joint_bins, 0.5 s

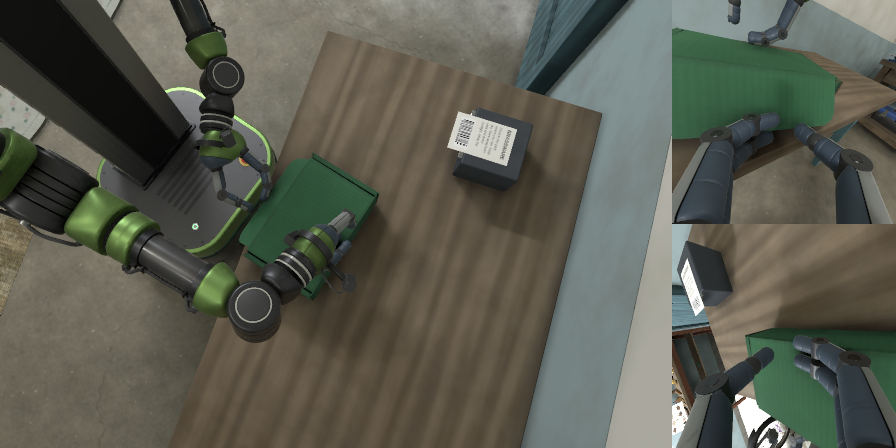R joints -5 20 72 75 -82 87, 613 6 102, 13 57 -81, 3 -82 -57, 21, tips 0 -20 145, 12 18 146, -12 18 146. L joints -30 -22 92 110 -33 -10, 428 -23 35, 89 -35 -29, -32 -94 15, 19, tips 0 20 145, 12 -13 144, -12 -19 146. Torso joints 664. Base. Camera 695 -127 929, -12 16 -98, 82 57 -1

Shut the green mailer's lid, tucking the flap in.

128 128 128 128 128 128 63 128 128 128 128 128 128 128 128 128 122 122 138 134 135 123 49 128 128 128 128 124 129 128 128 128 128 128 128 128
